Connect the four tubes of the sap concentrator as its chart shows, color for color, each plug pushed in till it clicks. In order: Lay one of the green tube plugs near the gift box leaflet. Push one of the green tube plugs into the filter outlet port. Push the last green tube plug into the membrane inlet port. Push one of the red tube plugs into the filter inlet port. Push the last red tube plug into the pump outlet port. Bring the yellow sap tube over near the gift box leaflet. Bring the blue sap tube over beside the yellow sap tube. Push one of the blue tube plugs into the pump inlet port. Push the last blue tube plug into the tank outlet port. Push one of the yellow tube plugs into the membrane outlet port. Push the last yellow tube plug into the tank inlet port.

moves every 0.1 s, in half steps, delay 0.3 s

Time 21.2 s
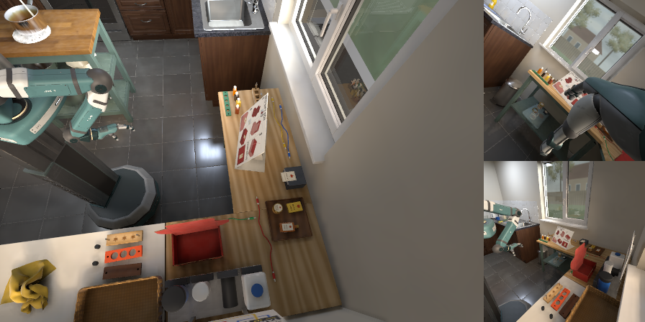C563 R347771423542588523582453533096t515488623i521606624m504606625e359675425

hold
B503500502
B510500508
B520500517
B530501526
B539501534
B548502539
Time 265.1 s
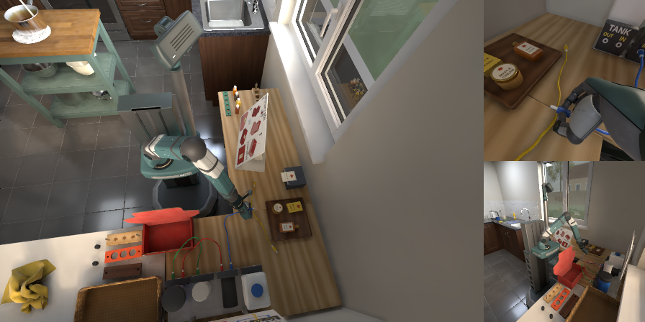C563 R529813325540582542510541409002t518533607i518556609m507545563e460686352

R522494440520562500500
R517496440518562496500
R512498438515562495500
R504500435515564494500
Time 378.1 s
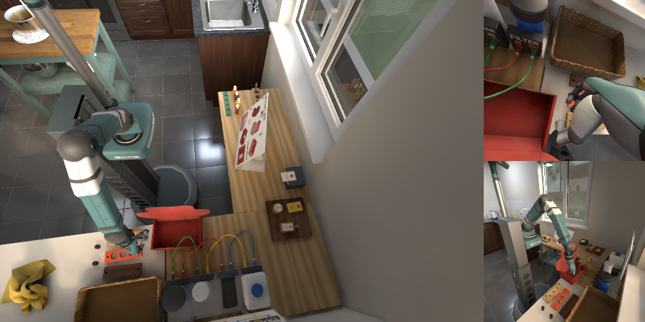C563 R397784284520586547477551417025t516519607i516575607m506544574e383651331

R493552513496490501500
R495552514498494501500
R497552512498496501500
R497552512
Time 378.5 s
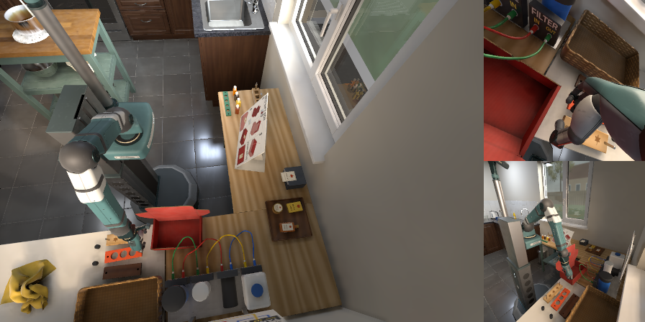C563 R393798288508590544494544410025t516519607i516575607m506544574e382659326

R499546511497498500500
R499538508
R499520506
R500506503
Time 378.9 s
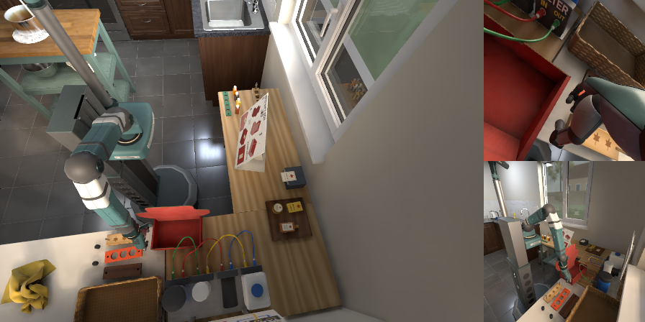C563 R392810291506590543496543410025t516519607i516575607m506544574e383667321

hold
R500500500
hold
hold
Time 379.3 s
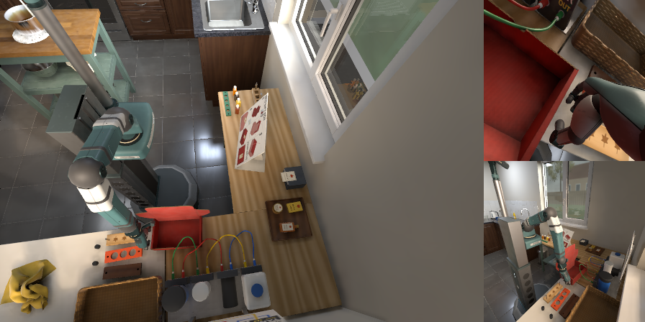C563 R392813292506590542497543410025t516519607i516575607m506544574e383669320

hold
R511500501500496500500
R522500503500494500500
R527500502500494500500
R527500502500494500500
R528500501
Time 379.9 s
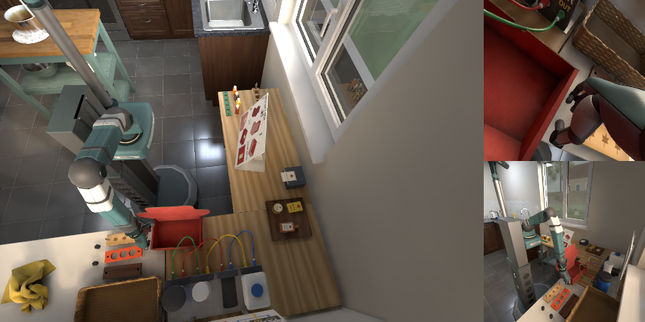C563 R393813292505590542498543409025t516519607i516575607m506544574e385669320

R528500501500496500500
R530500499500496500500
R529500498500496500500
R527500499500496500500
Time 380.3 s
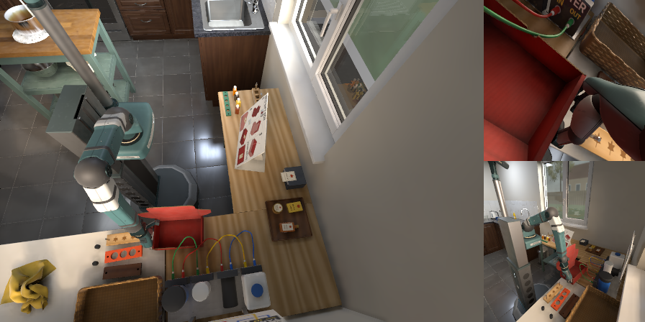C563 R399813292504590543502543410025t516519607i516575607m506544574e389669321

R527500499500496500500i500500501
R527500499500496500500
R523500500500496500500t501500500
R514500499i500499500
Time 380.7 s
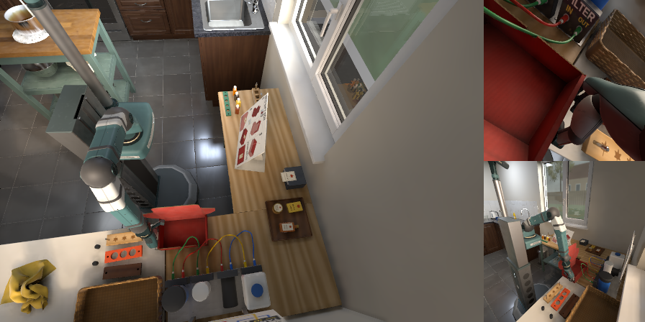C563 R405813292503590543504543410025t516519607i516575607m506544574e393670322

hold
hold
Rt501500499
hold
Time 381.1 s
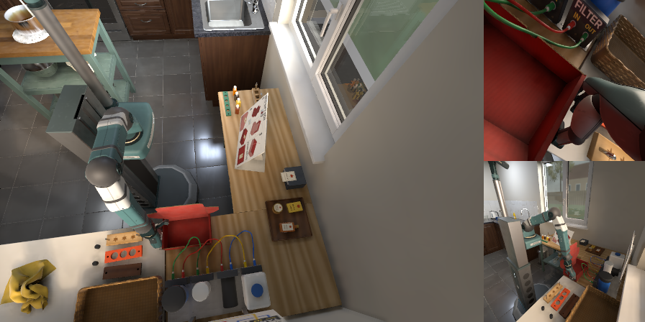C563 R409813292502590543506543410025t516519607i516574608m506544574e395670322

Rt502500499i500500499
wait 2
R507498499t501500500
R514498499
R518500496500500500500
R518500496
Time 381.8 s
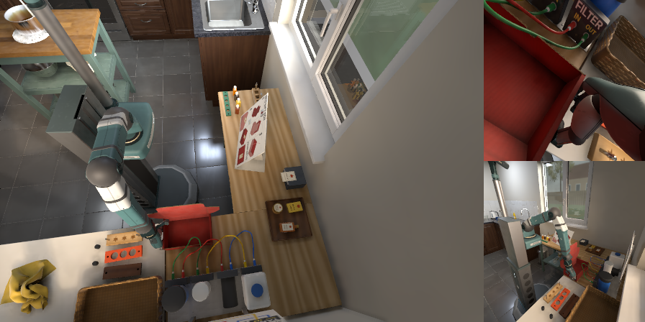C563 R410813292502590543507543410024t518519606i516574607m506544574e395670322

R519500495t501500501i500501501
R520500497500500500500
R519500498
R516500498500502500500
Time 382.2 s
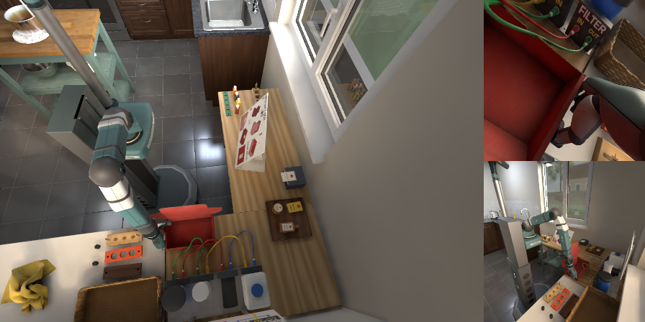C563 R414813291503590543507543410024t517519606i516574607m506544574e397671323

Rt501500500
R504500499500500500500
hold
Ri500500499
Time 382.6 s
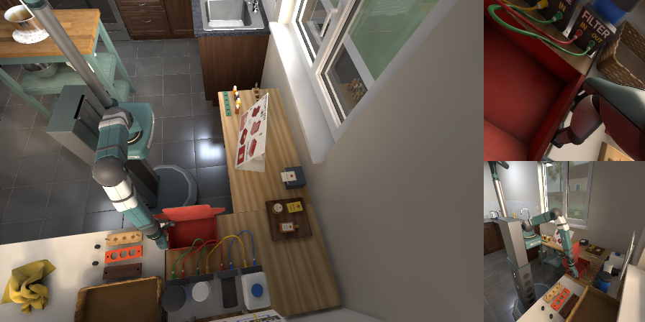C563 R417813291504590543507543410025t517519607i516575608m506544574e399671323

hold
Rt501499499
hold
Rt502499499
R497500500
R489498499t499501500i500499500
R482496499500502500500t498503500i500496499m500500498
R479496499500504500500t499505500i501494499m500500497
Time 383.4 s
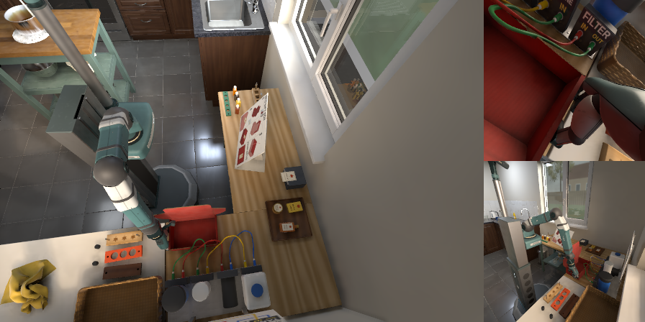C563 R417813291504590543507543410025t518519606i516575607m506544574e399671323

R476498499t499499501i500501501m500500501
R476498499501502502500m500500502
R478496497501504502500t500502500i500499501
R479488496500504500500
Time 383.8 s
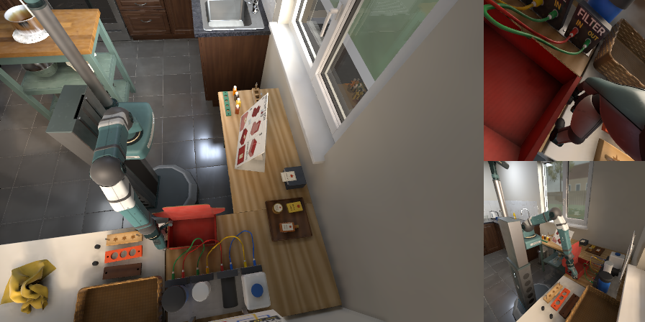C563 R413813290504590543505543410020t517522606i517571607m506544572e397670323

R483478495500506500500t500503500i500499500
R490462490502508499500t500502499i500498499m500500499
R495442484503510500500t500499500i500499500m499500500
R498424478504512499500t500501499i500497499m500500499
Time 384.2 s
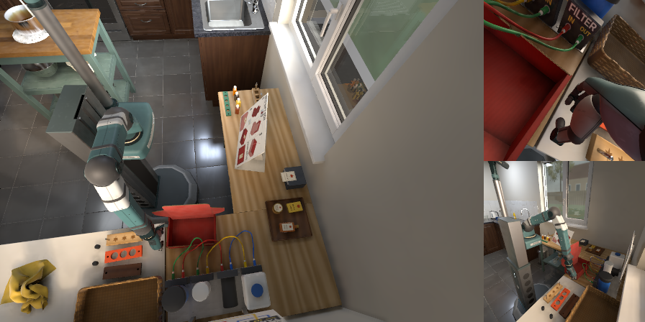C563 R409810290505590543502543410019t517523606i517570608m506544574e394668323

R501412476504516499500t501503500i501496500m500500501
R516412475505524496500
R537420476505532493500t500501501i500500501
R560434479504540492500t500501500i500499500m500500499
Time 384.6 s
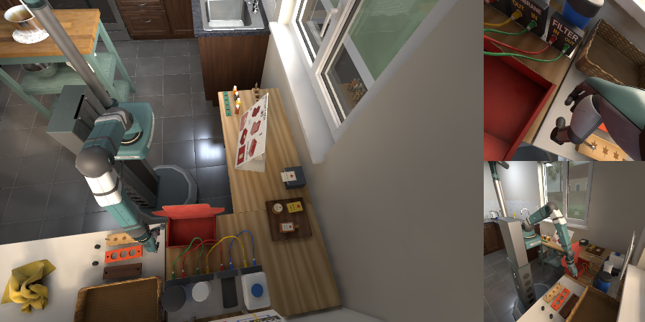C563 R408795285510589544494545411016t517525606i517568607m506544574e391657328

R573448483504546489500t500502500i500499500m500500499
R576458486504546489500t500501499i500498499
R573462489504542492500t500500501i499500500
R557472491502532493500t500501500i500498500
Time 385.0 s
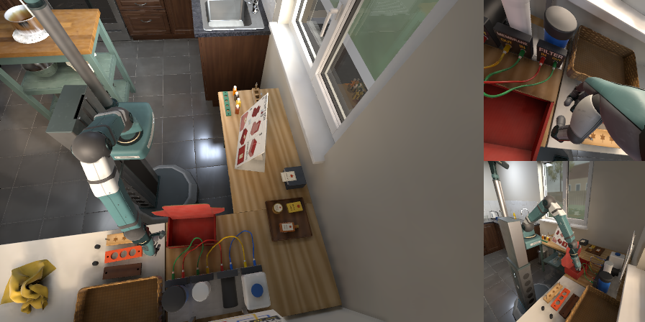C563 R420780281528587541471549417013t517527606i518566607m506544574e394650335

R539480495502522496500t501504499i501496499m500500497
R520488497500512497500t500501500i500500501m500500501
R507496499i500501501
Rm500500502
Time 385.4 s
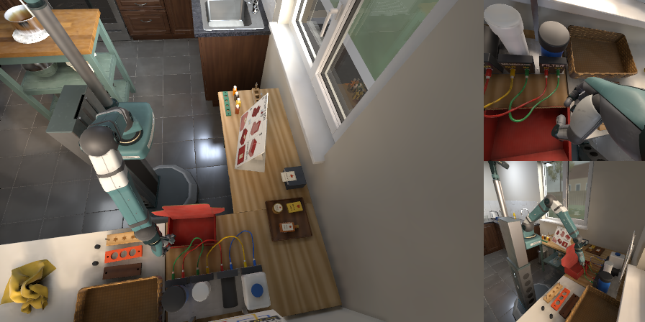C563 R433773278542584534455552428010t517529606i518564607m506543573e398649337

R501500502500500500500
hold
R500500500
hold
hold
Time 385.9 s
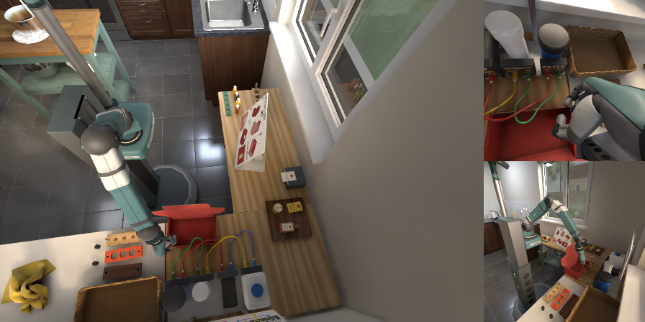C563 R434773278543584533454553429010t517529606i518565608m506543574e399648338

R517514505503514498500
R534526511506530495500
R549538517508542494500
R558544518508548494500
R562546520508552494500
R564546521508552494500
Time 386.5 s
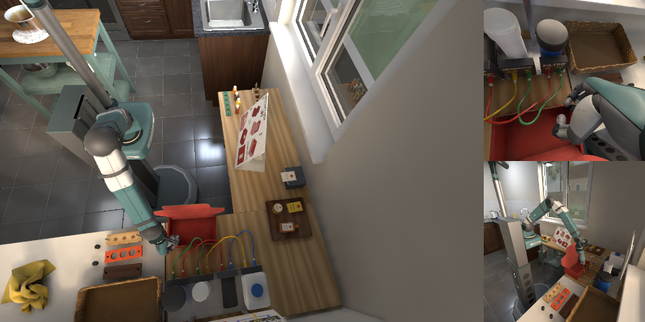C563 R439776280550582529445556438010t517529606i518565608m506543574e403652337

R562544520506550495500
R556540520506544495500
R544532514505536496500
R531522511504526499500
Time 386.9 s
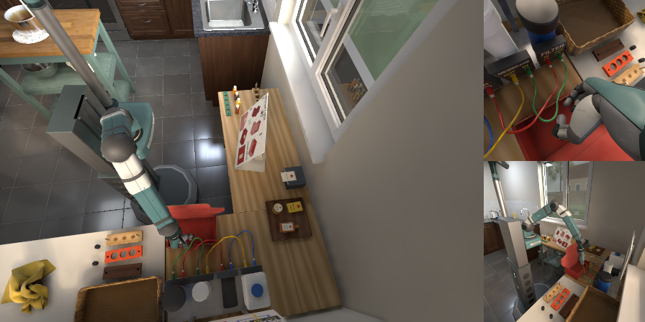C563 R453786283562578513429562466010t517529606i518565608m506543574e413659336

R517510505502514499500
hold
R500500500500500500500
hold
